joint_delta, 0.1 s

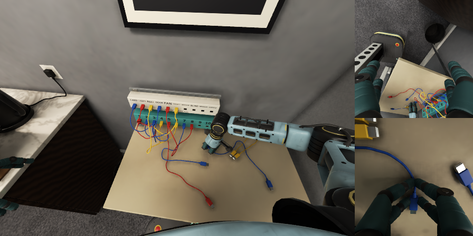R joints 53 54 -85 102 63 -71 -71, 416 -240 797, -1 -1 -100, -53 85 0, 0, tips 19 -5 132, 19 7 132, -19 13 130, -19 -13 130. L joints 74 114 -79 120 109 -79 -167, 304 439 1021, 5 -26 -96, 99 16 0, 112, tips 19 66 131, 19 -66 131, -19 -66 131, -19 66 131. Torso joints 750. Base. Camera 128 -12 1445, 63 -11 -77, -17 -99 0

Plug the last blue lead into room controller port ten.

R521522516543519465508501t500531479i500459467m500462474r500537474 L500501500501500500499500i500500500m500500500r500500500
